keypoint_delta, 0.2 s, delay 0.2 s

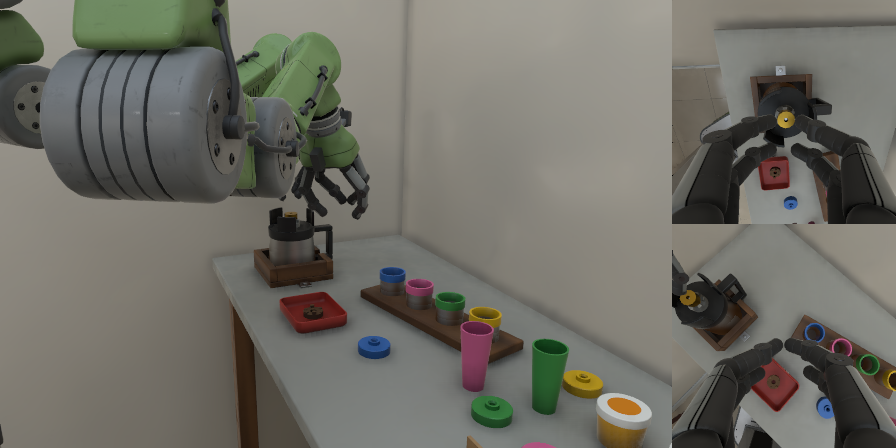R 10 222 923, 20 90 38, 91 -4 -40, 1, tips 18 -8 147, 18 9 146, -18 31 147, -18 -31 147. L -97 233 1078, 5 100 4, 95 -6 31, 19, tips 18 19 145, 18 -16 144, -18 -16 145, -18 16 145. Base. Camera 1258, 0 27 96, 100 0 0

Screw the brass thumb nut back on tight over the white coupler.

R499499499504501498496501502t500499500i500500500m500500500r500500501 L459470464542476557535501532t500503501i500493501m500493502r500507502 B500500500
